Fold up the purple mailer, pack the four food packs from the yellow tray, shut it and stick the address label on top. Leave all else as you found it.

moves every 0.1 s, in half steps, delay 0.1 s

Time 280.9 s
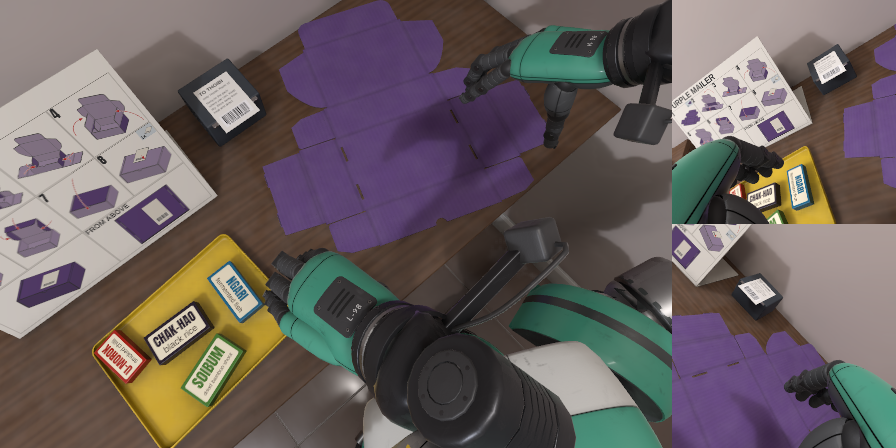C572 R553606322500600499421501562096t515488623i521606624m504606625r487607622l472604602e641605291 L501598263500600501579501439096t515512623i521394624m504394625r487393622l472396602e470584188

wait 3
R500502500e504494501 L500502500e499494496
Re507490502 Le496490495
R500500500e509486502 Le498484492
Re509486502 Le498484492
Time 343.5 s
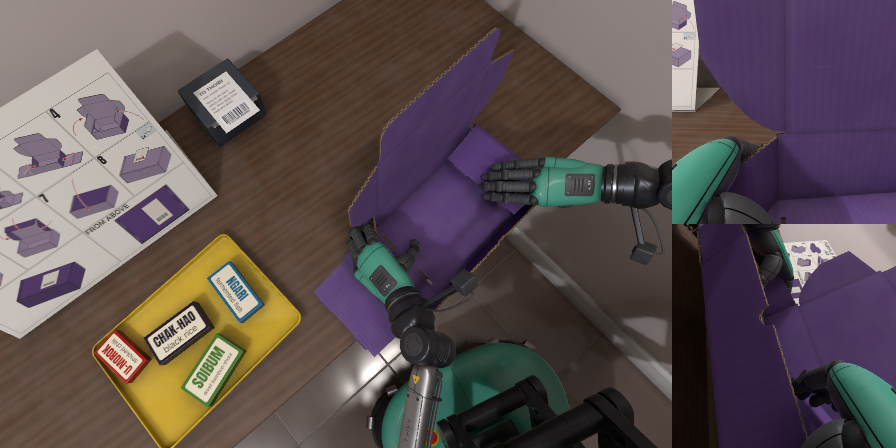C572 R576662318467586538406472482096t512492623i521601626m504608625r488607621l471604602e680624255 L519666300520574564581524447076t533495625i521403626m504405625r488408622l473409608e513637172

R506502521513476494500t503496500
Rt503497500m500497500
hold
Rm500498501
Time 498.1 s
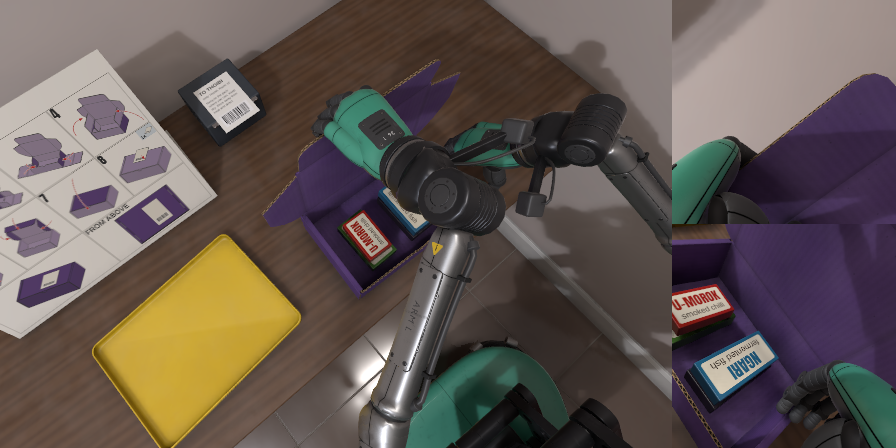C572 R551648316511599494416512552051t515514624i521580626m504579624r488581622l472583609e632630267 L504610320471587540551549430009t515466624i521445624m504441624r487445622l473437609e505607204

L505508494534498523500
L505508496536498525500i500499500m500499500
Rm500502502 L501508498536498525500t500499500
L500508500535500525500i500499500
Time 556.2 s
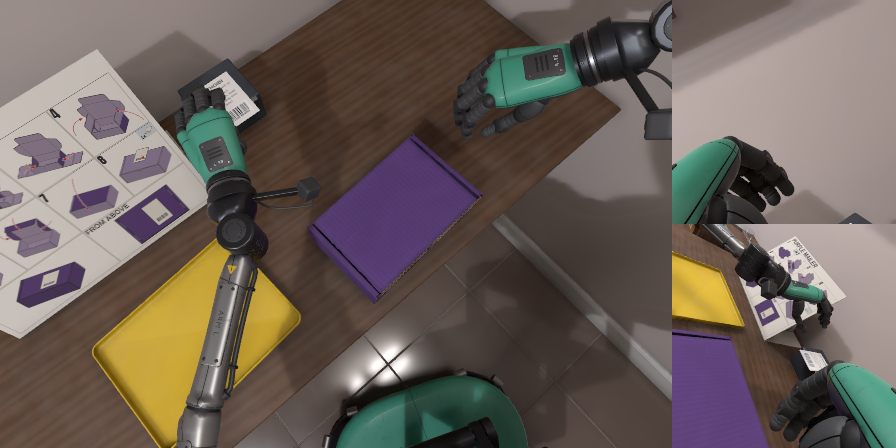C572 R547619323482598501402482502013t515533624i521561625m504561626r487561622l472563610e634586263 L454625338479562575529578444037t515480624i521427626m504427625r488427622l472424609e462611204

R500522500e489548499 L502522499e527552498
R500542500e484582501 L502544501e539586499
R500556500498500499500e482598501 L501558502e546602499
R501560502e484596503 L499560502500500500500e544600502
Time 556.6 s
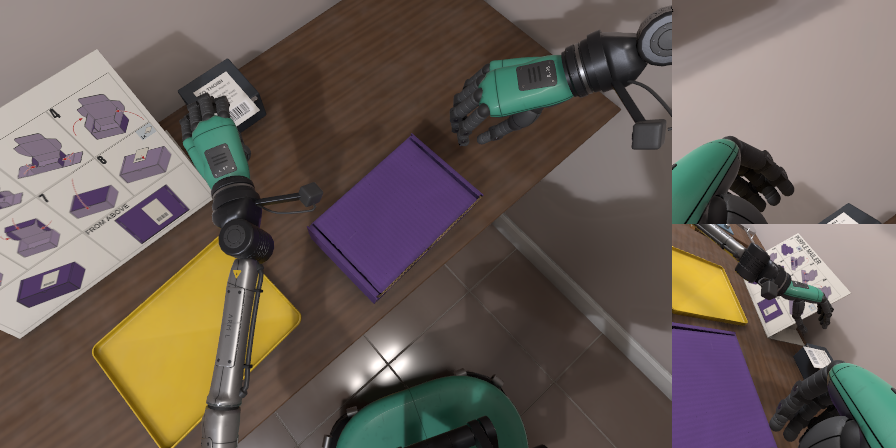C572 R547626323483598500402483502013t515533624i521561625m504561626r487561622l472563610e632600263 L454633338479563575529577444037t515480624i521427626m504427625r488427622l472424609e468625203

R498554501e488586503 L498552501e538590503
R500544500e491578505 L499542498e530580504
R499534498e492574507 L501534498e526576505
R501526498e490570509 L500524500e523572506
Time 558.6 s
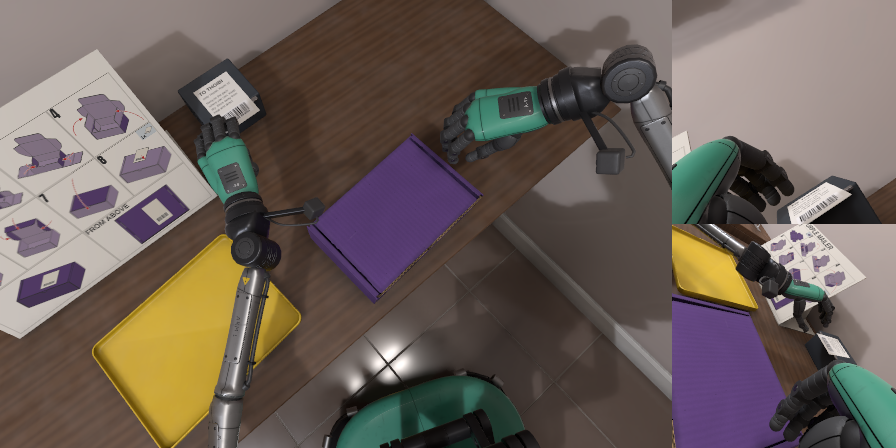C572 R547637323483599501402483502013t515533624i521561625m504561626r487561622l472563610e628624265 L454644338479562576529578445037t515480624i521427626m504427625r488427622l472424609e458636204

L499500498
hold
hold
hold
L504516522t500495500i500506500m500505500r500505500l500506500
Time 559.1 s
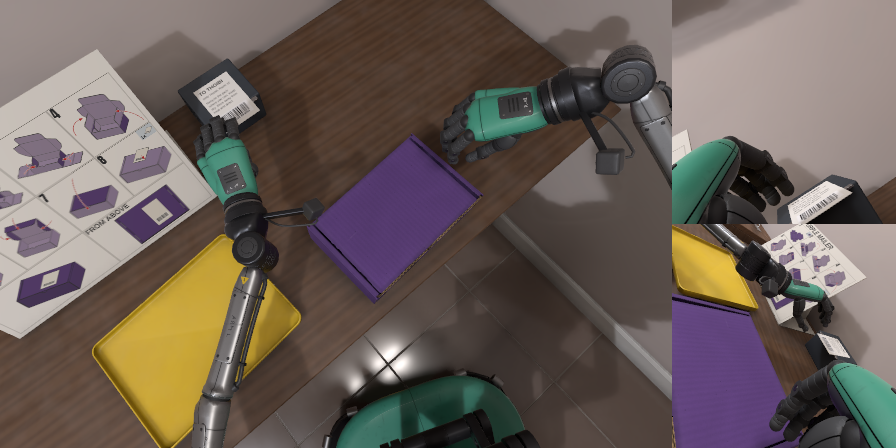C572 R547637323483599501402483502013t515533624i521561625m504561626r487561622l472563610e628624265 L453644338479562576529578444037t515480624i521427626m504427625r488427622l472424609e456634204

L507530544499500502500
L505532553i500506500m500505500r500505500l500506500
L497518547t500496500i500506500m500505500r500505500l500505500
L491508540t500496500i500506500m500505500r500505500l500505500
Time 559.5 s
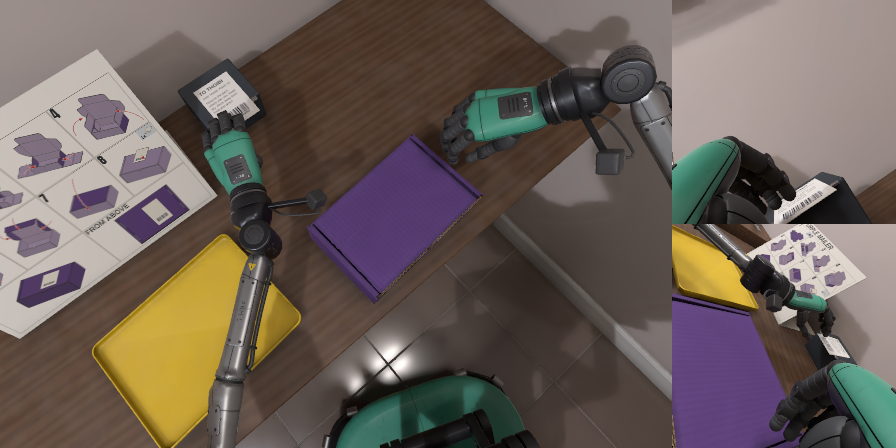C572 R547637323483599501402483502013t515533624i521561625m504561626r487561622l472563610e628624265 L454649346479562575528578444027t515475624i521434626m504433625r488432622l472431609e464634212

L487502535t500496500i500507500m500505500r500505500l500505500
L492500523t500496500i500507500m500505500r500505500l500505500
Lt500496500i500507499m500505500r500505500l500504500
Lt500496500i500507499m500505500r500505500l500504500
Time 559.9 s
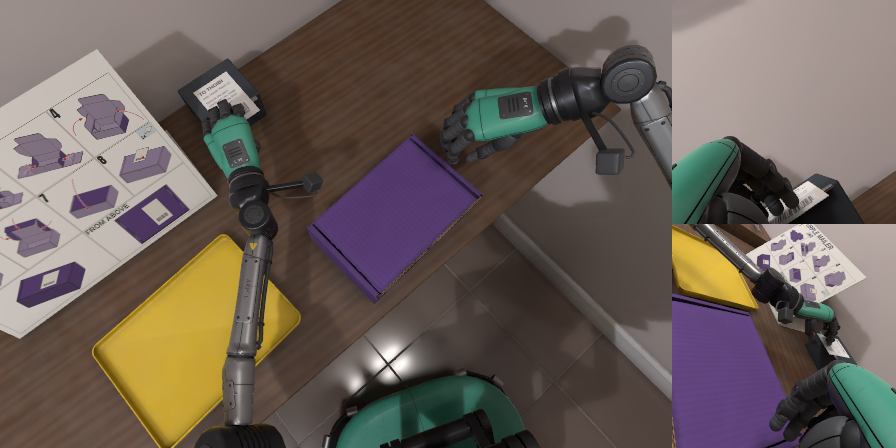C572 R547637323483599501402483502013t515533624i521561625m504561626r487561622l472563610e628624265 L452649352479562575528578444016t515471624i521441626m504439625r488438622l472437609e468632217

Lt500495500i500506500m500505500r500505500l500504500
Lt500495500m500505500r500505500l500504500
Lt500495500i500500499m500505500r500506500l500504500
Lt500498499i500501499m500501499r500505500l500505500
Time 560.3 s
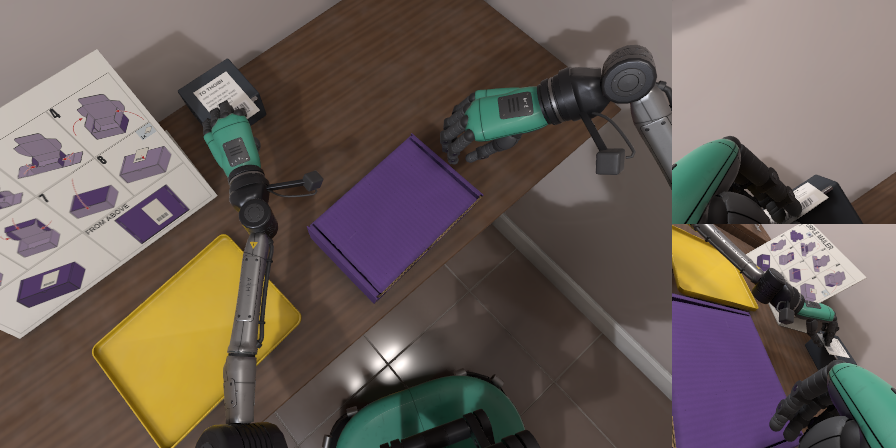C572 R547637323483599501402483502013t515533624i521561625m504561626r487561622l472563610e628624265 L452649352479562575528578444004t515465625i521448626m504444626r488445622l472442609e468632217

Lt500493497i500506498m501502498r500507500l500508500
Lt501489496i499508498m501503498r500503499
Lt500493498i499506499m500501500r500503498
L498504501t501493498r501504498
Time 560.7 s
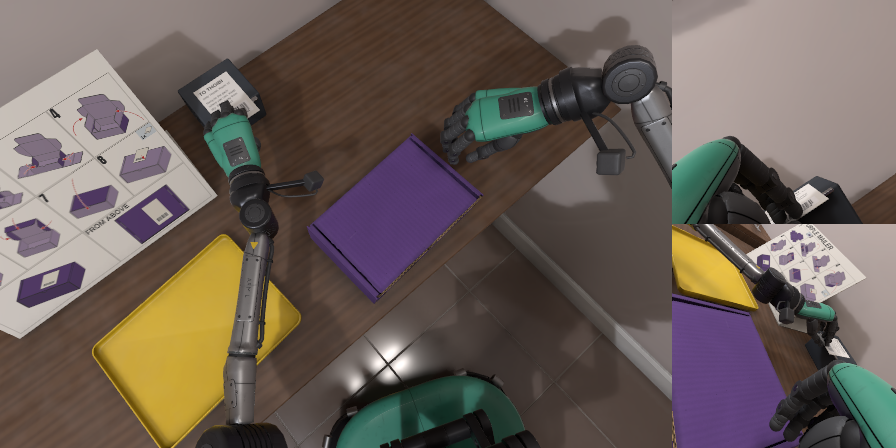C572 R547637323483598501402483502013t515533624i521561625m504561626r487561622l472563610e628624265 L452649352478562575528578444001t515465624i521451625m504447624r487448623l472450609e468632217

Lt501491498m500501500r501504498
Lt501489497r501503499
L498498501t501487496i500505498m500503499
L499488498
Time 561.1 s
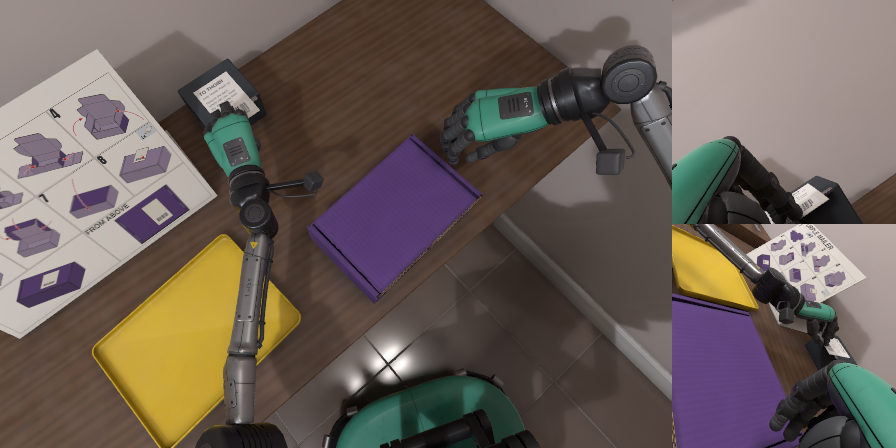C572 R547637323483598501402483502013t515533624i521561625m504561626r487561622l472563610e628624265 L452649352478562575528578444001t515465624i521452625m504447625r487448622l473451609e468632217

L499474496t501485495i500506497m500504498
L500458494t501483495i499508497m500503499r500502499e473484493
L503448491e468480491
L505444488t502484494i499508497m500503499
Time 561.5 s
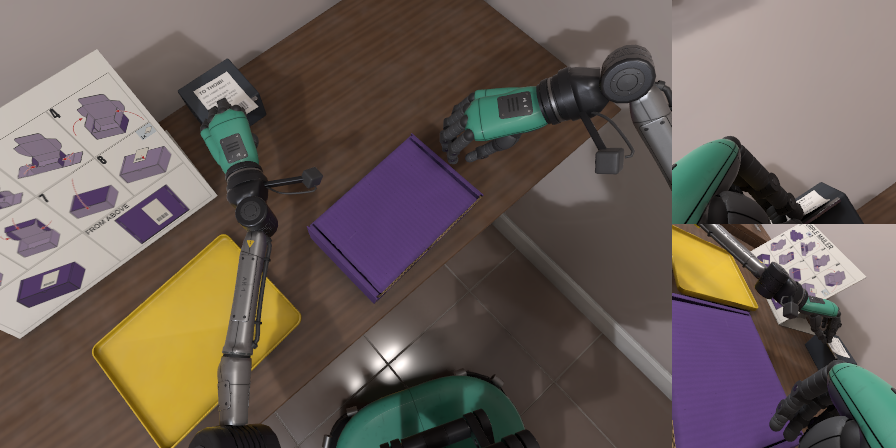C572 R547637323483599501402483502013t515533624i521561625m504561626r487561622l472563610e628624265 L452643351478562575529578444000t515462624i521453625m504449624r488451621l473451609e464630216

L503444491
L503444491
L504456493i498509496m501505497r500501500
hold
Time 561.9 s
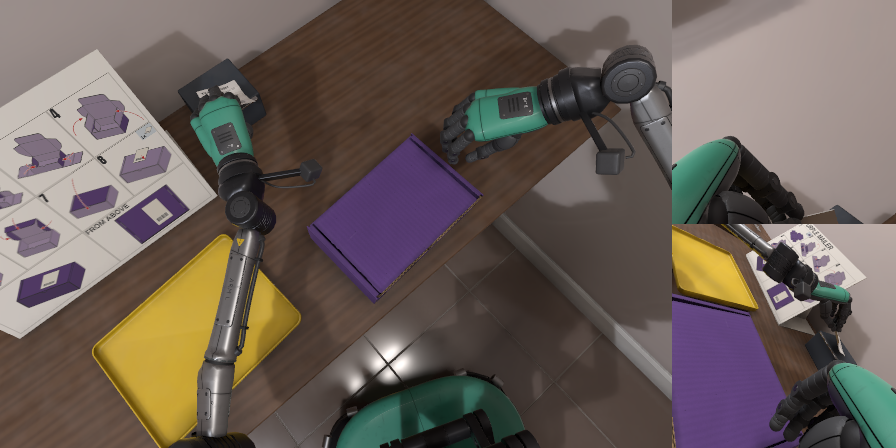C572 R547637323483599501402483502013t515533624i521561625m504561626r487561622l472563610e628624265 L453632349478562575529578444000t515461624i522452625m504448625r488451621l473451609e459626215

L501494498
hold
hold
L511468495502498499500
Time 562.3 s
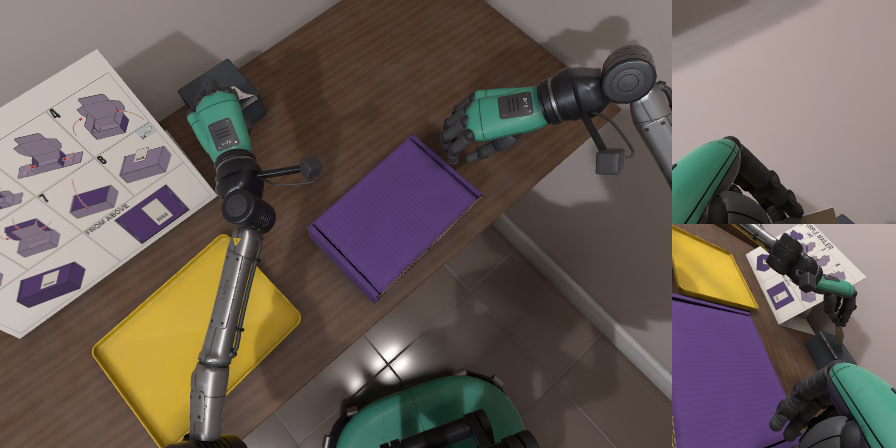C572 R547637323483599501402483502013t515533624i521561625m504561626r487561622l472563610e628624265 L454631349479562575528578444000t515461624i522451625m504449624r488452621l473451609e459626214

L525440486504498501500
L556444469507496504500e491502490
L581476455510492505500e503524482
L597498448512492505500e516540483
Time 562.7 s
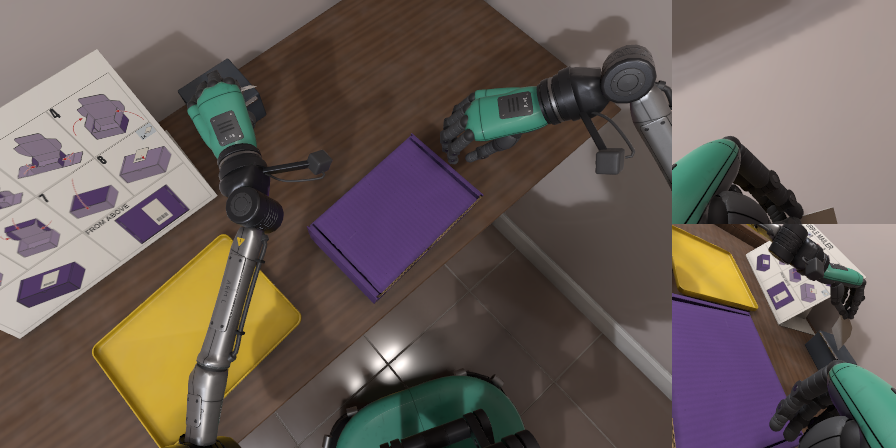C572 R547637323483599501402483502013t515533624i521561625m504561626r487561622l472563610e628624265 L458622346477560576529579446000t515461624i522451625m504449624r488452621l472451609e457625213

L599502446514492506500e523544485
L599504446514492506500e528542490
L601502445514492506500e534538494
L601502447512492505500e539536499
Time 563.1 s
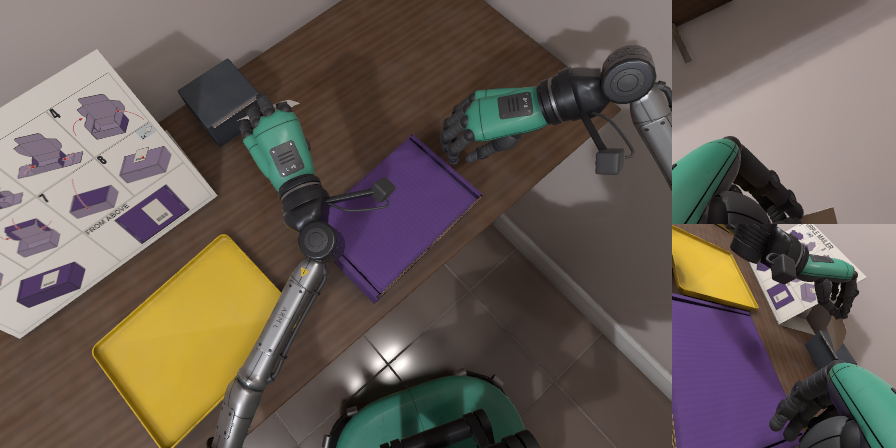C572 R547637323483599501402483502013t515533624i521561625m504561626r487561622l472563610e628624265 L480622334469551580528586457000t515461624i522451625m504449624r488452621l473451609e463635210

L601502445512492505500e544534502
L599504446512490507500e547532505
L599504446514492506500
L598508442512492505500
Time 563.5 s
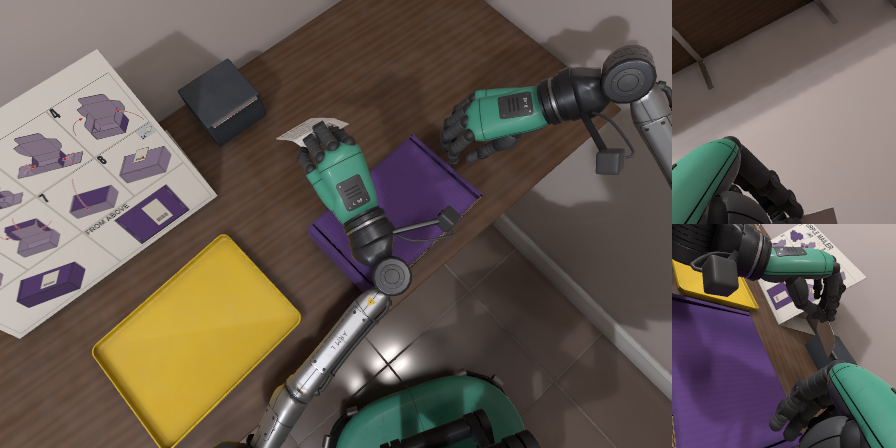C572 R547637323483599501402483502013t515533624i521561625m504561626r487561622l472563610e628624265 L499622323462543582527590466000t515461624i522451625m504449624r488452621l473451609e471641210

L595512439510494505500
L588518432508496506500e542526494
L583526430507498504500e534524488
L578530425505500503500
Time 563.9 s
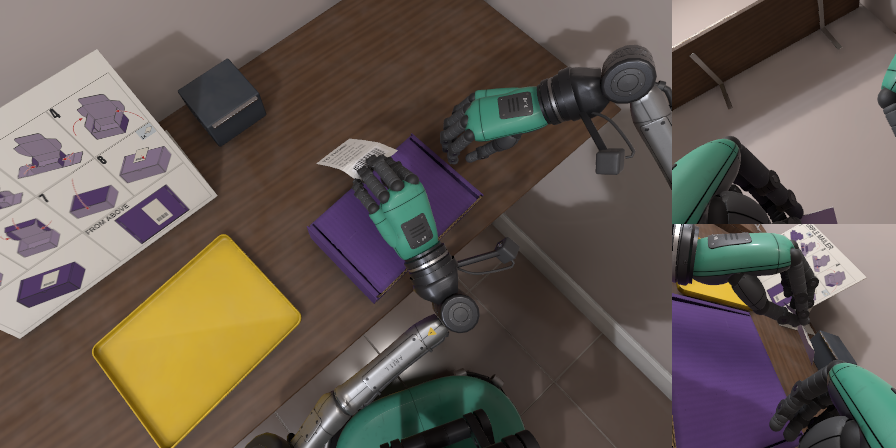C572 R547637323483599501402483502013t515533624i521561625m504561626r487561622l472563610e628624265 L517625311458536583525593473000t515461624i522451625m504449624r488452621l473451609e480647209

L571530429505500503500
L547522453
hold
L503500497
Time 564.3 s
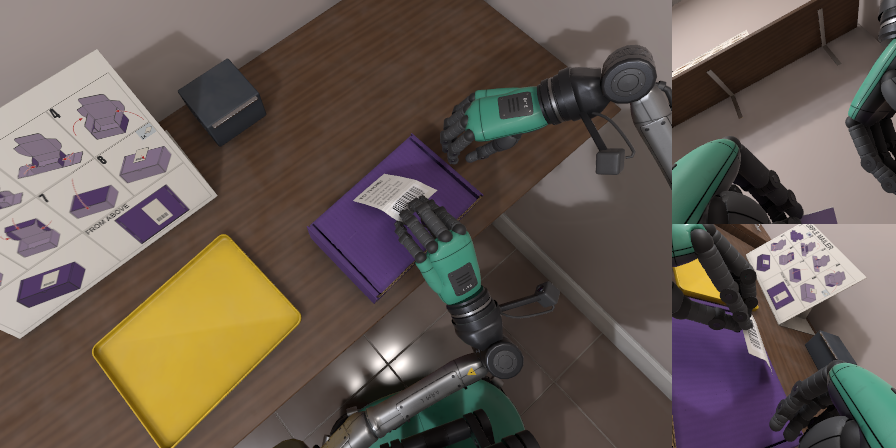C572 R547637323483599501402483502013t515533624i521561625m504561626r487561622l472563610e628624265 L528630300457533584524594475000t515461624i522451625m504449624r488452621l473451609e484651206

L500500500
hold
R476500497500500494500 L504506499
R434504494499500482500 L508518498
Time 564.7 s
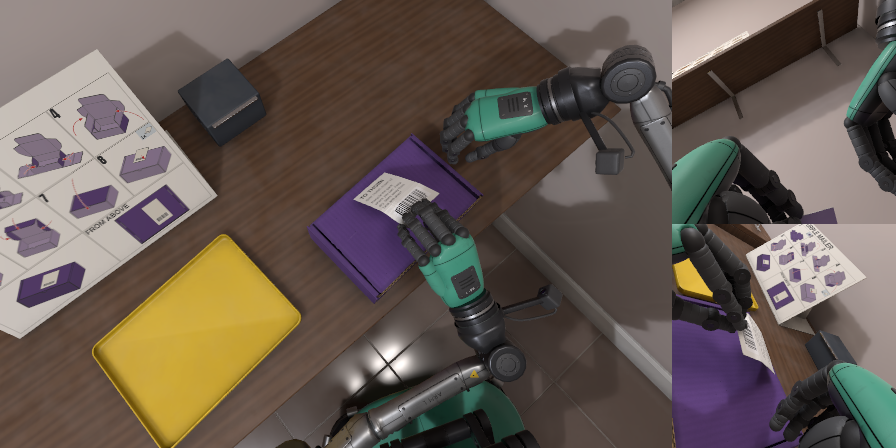C572 R547637323483599501402483502013t515533624i521561625m504561626r487561622l472563610e628624265 L529630300457533584524594475000t515461624i522451625m504449624r488452621l473451609e484651206

R401506490498500471500 L508528498
R394508485499500469500 L507532496
R412508478500500477500 L508530493
R438510472500500487500 L510530491
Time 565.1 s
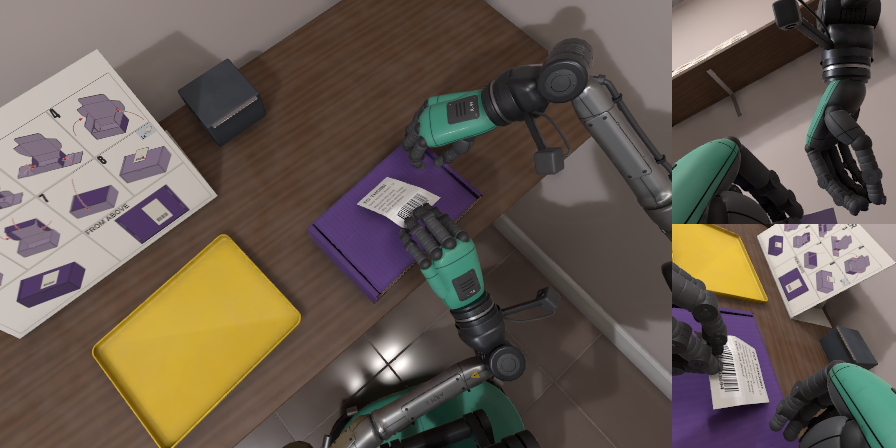C572 R530639321501600500400501502013t515533624i521561625m504561626r487561622l472563610e610617271 L530635299457533584524594475000t515461624i522451625m504449624r488452621l473451609e486652204

R458512471 L510530491e503502497
R466512470 L510530491
R474510476 L507524494
R488506487
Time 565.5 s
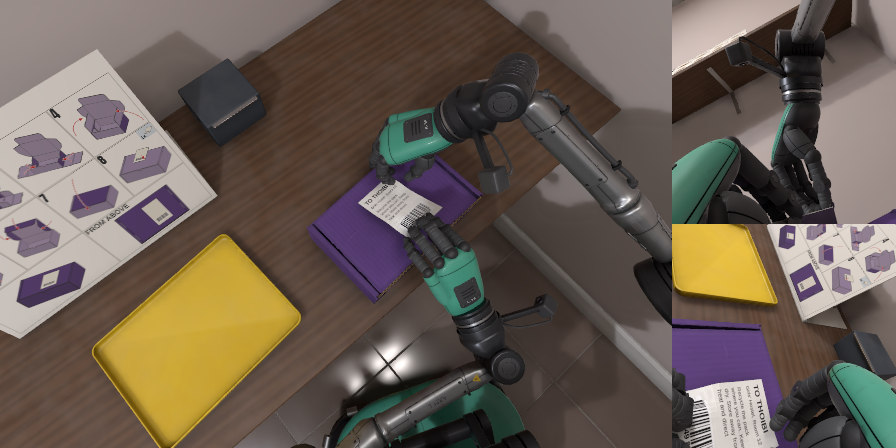C572 R522641316505600500400505502013t515533624i521561625m504561626r487561622l472563610e606618270 L532641298457533584523594475000t515461624i522451625m504449624r488452621l473451609e487653204

Lt503486495i498511495r500501500
hold
R500498500
R498500499 Lt502489497i499508497
